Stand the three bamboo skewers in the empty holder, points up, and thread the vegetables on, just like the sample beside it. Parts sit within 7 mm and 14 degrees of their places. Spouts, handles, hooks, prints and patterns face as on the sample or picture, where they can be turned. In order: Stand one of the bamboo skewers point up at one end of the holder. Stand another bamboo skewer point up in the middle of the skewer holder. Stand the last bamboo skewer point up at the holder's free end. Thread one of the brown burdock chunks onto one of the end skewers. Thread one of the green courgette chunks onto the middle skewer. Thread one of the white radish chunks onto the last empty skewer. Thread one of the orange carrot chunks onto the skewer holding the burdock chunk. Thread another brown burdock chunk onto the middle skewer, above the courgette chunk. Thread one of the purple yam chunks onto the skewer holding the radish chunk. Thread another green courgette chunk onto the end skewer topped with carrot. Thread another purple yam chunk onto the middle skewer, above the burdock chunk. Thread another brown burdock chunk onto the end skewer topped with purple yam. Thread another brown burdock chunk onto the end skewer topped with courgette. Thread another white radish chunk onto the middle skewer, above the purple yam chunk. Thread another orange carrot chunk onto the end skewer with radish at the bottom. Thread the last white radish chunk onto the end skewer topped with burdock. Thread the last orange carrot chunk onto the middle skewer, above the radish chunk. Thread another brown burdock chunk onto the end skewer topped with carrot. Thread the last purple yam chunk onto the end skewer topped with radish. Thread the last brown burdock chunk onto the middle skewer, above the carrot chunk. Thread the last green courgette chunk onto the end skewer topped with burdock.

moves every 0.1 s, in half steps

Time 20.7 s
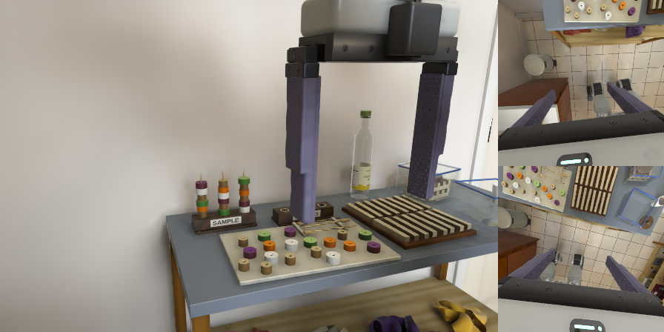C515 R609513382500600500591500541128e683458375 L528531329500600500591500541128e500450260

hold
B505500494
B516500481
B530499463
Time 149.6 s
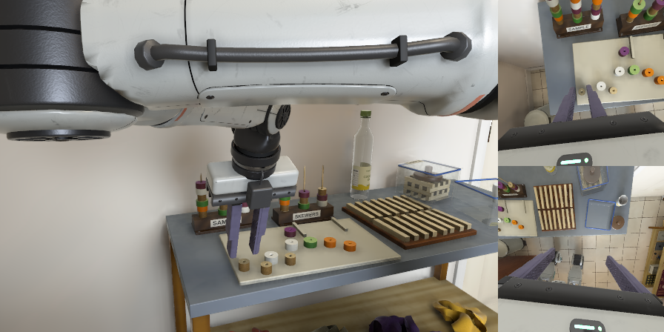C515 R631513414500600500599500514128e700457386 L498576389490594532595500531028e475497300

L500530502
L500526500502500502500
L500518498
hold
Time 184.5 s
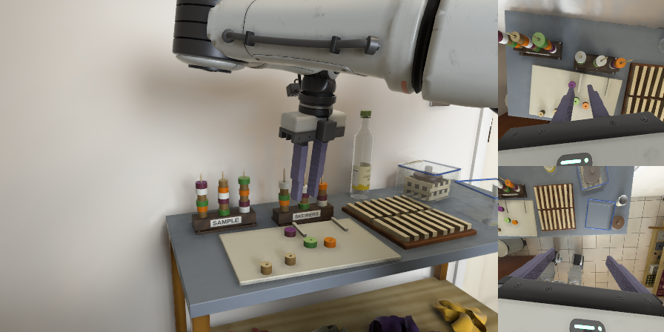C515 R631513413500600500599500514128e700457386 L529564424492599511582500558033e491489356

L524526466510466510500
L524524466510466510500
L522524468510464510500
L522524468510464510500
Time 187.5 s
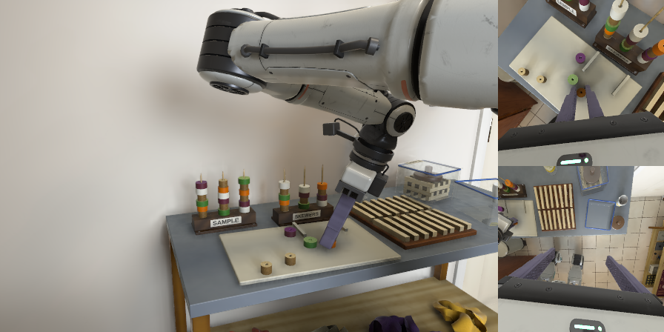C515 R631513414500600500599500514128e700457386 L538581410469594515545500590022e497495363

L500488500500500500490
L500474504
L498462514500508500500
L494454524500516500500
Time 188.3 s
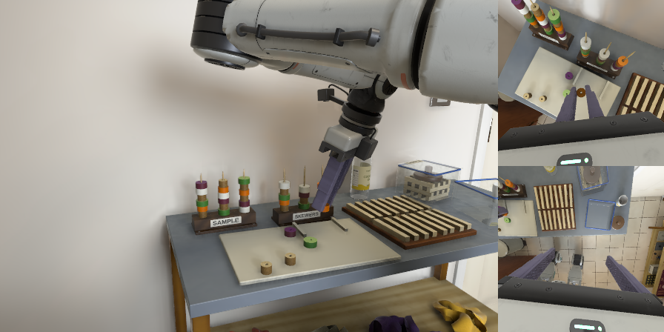C515 R631513414500600500599500514128e700457386 L537565421475594522566500575022e496487361

L488450558502538500500
L488450560500538500500
L490450560500538502500
L490450558500538502500
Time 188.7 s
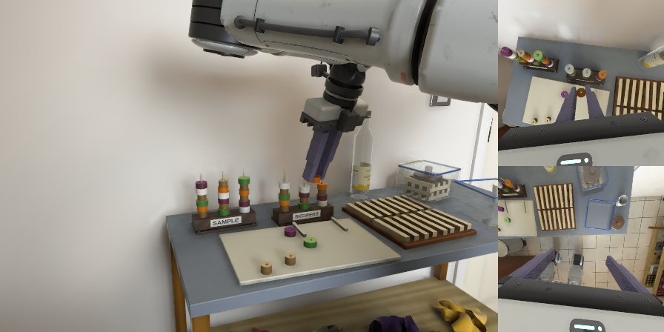C515 R631513414500600500599500514128e700457386 L534554434482594529584500554022e496484360

L490454558502536500500
L488460556502530500500e510488508
L490474546500520500500e514490512
L492486532500512502500e512494510
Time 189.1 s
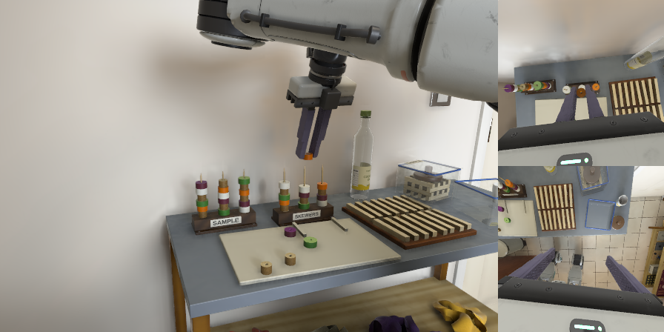C515 R631513414500600500599500514128e700457386 L532546446489594532594500534022e498482362

L494496516
hold
hold
hold
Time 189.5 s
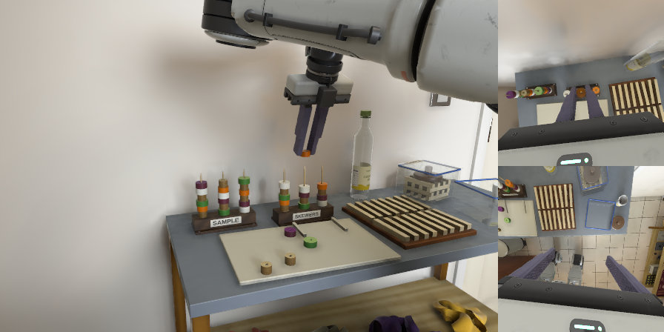C515 R631513414500600500599500514128e700457386 L531545448489594533595500532022e499482363

L502514500
L502526500
L502534498
L500536498
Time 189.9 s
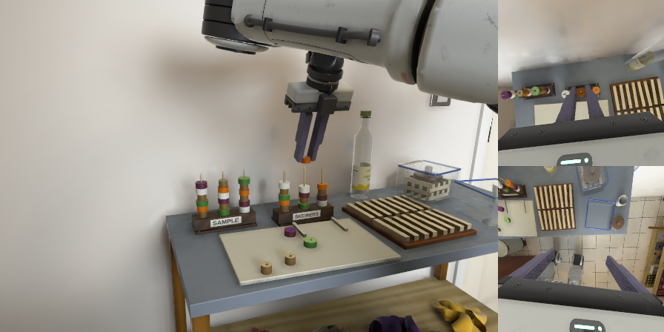C515 R631513414500600500599500514128e700457386 L532550448489594532595500532022e499484363

L500546496
L498556494
L496574488494500498500
L494582486490500498500
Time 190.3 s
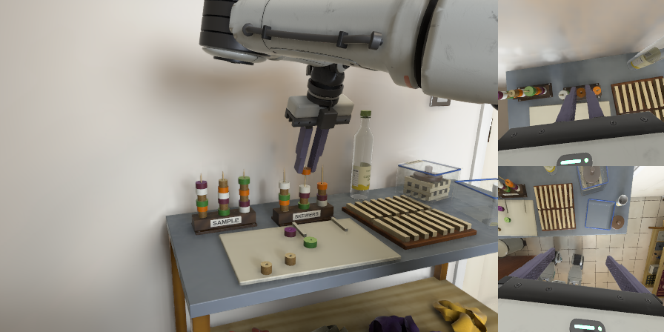C515 R631513413500600500599500514128e700457386 L532557448489593534595500532022e498487363

L494572486490500500500e506520510
L496562488490500500500
L496546488
hold
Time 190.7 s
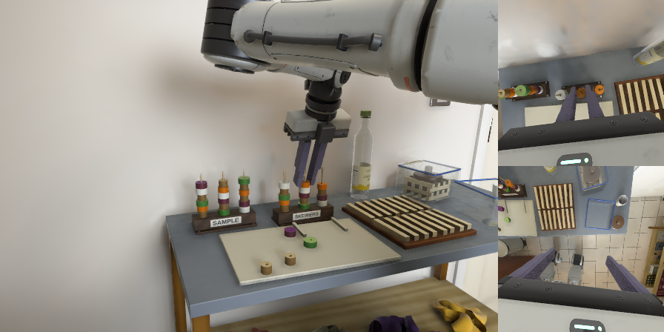C515 R631513413500600500599500514128e700457386 L532563447489594533595500532022e498489364

hold
hold
L498520494496500500500
L500504500500502500510
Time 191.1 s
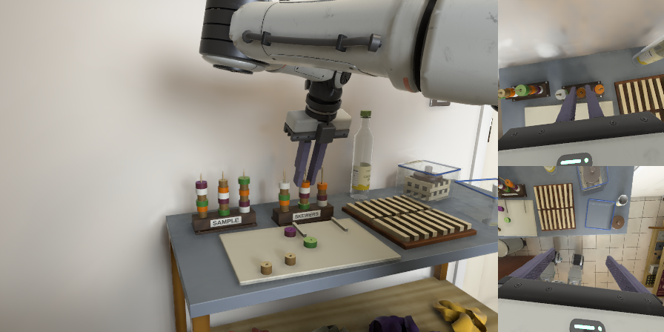C515 R631513413500600500599500514128e700457386 L532563447489594533595500532022e498489363

L500502500
L500502500
hold
hold
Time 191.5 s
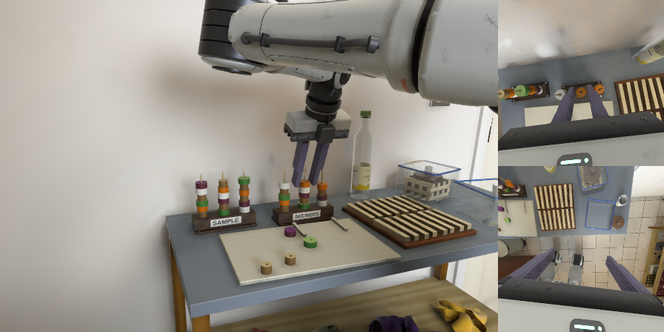C515 R631513414500600500599500514128e700457386 L532563447489594533595500531032e498489363

L504498490
L508498476
L508500458
L504504440500500500497
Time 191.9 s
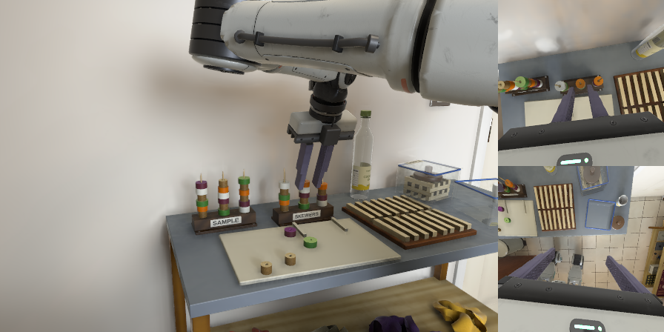C515 R631513414500600500599500514128e700457386 L533563440489594533595500531032e495489361

L492510422e460500450
L478518410e454502436
L470524404e450506422
L468526402e456512420
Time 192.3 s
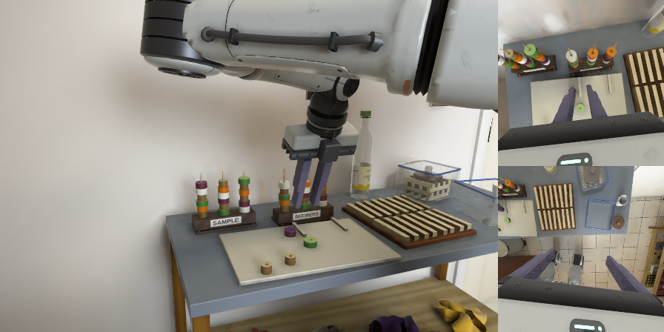C515 R631514414500600500599500514128e700457386 L528567421489594534595500531029e485490347

L466526402e458516412
L466526404e466518412
L468524412e474516416
L472520422
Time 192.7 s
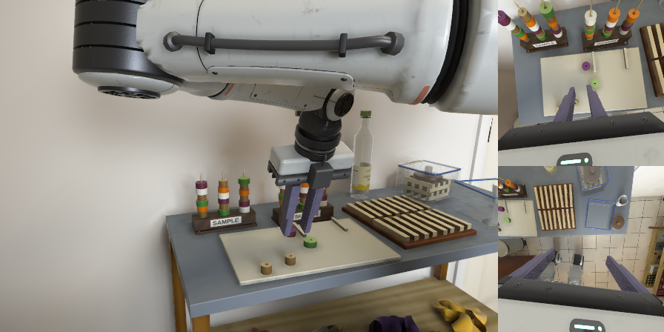C515 R631513414500600500599500514128e700457386 L521572401489594533595500531029e477493328

L480514444
L488510466
L496506484
hold
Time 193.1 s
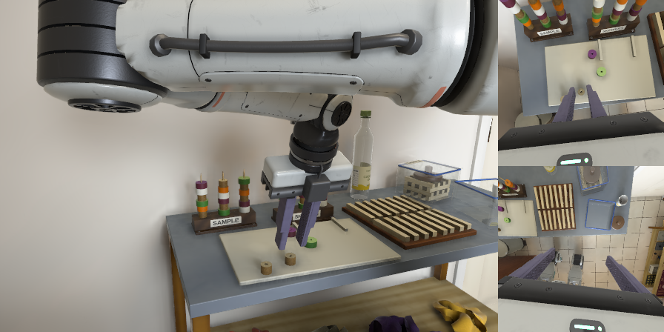C515 R631513414500600500599500514128e700457386 L519574394489594533595500531029e475495318

hold
hold
hold
L498508502
L496516502498498498500
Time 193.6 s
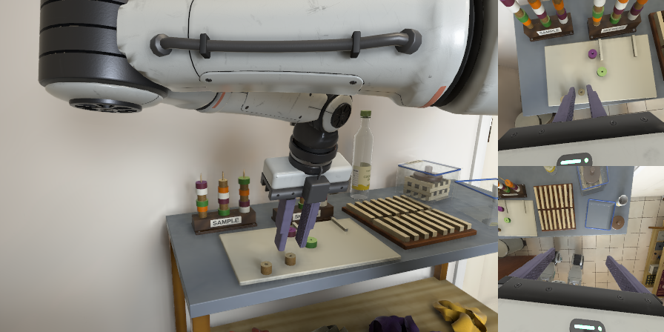C515 R631513414500600500599500514128e700457386 L518575394489594533595500531029e475495319

L496526500
L500530500
L500526500
L500516500
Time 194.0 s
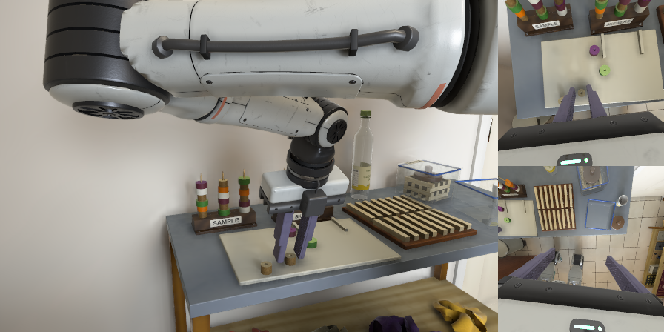C515 R631513414500600500599500514128e700457386 L518581394490594532595499532029e476497320

L500508500
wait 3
L500500500500500500485
hold
hold
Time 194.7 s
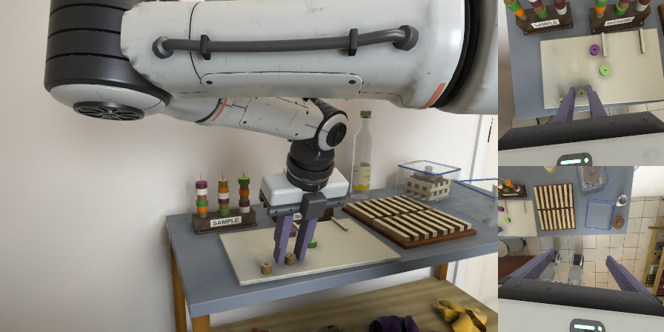C515 R631513414500600500599500514128e700457386 L518581395490594532595499532029e476497320

hold
hold
hold
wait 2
L500490500500500500506
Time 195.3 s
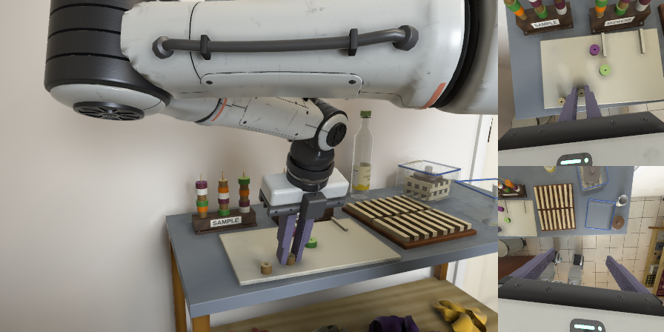C515 R631513414500600500599500514128e700457386 L518581394490594532595499532017e476497320

L500478500
L504468510
L510464522
L518460546
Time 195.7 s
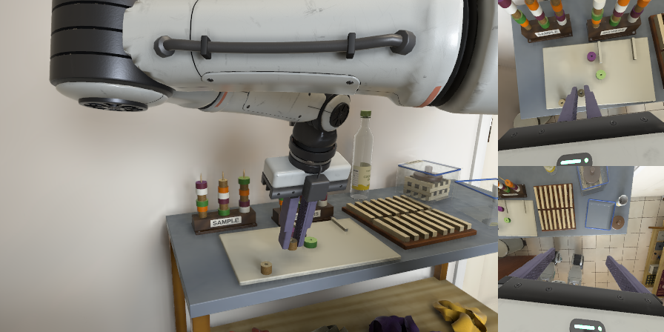C515 R631513413500600500599500514128e700457386 L519574398490594532595499532017e476495321

L526456566
L532454578e522470580
L534454582
L534452584502500502500
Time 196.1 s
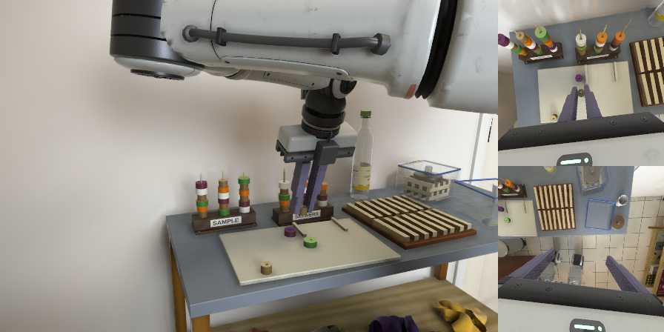C515 R631513414500600500599500514128e700457386 L527564415490594531595500532017e481490338

L534452584
L534452584
L534454584
L536454586e552474566
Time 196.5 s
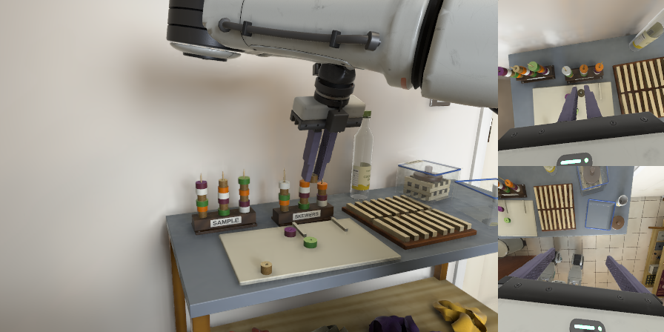C515 R631513414500600500599500514128e700457386 L534554433489594531595500532017e490485354

L534456584
L532460578
L528470568
L520482550
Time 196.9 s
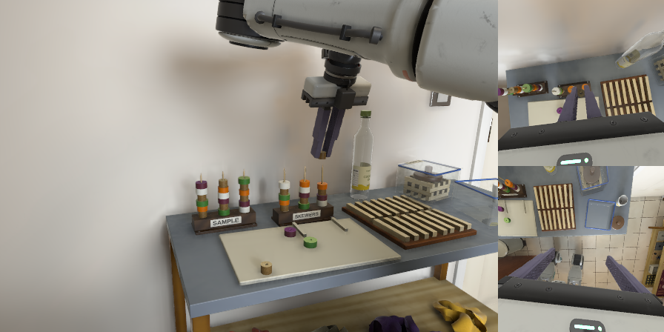C515 R631513414500600500599500514128e700457386 L541546449489594532595500532017e503482366

L512494532
hold
L500500504
hold
hold
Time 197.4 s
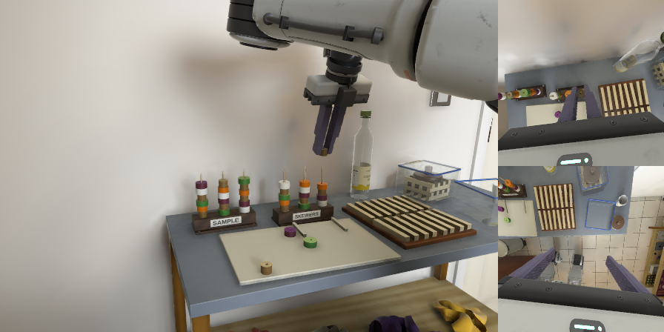C515 R631513413500600500599500514128e700457386 L542546452489594532595500532017e506482369

L500512500
L502524500
L500532500
L500536500
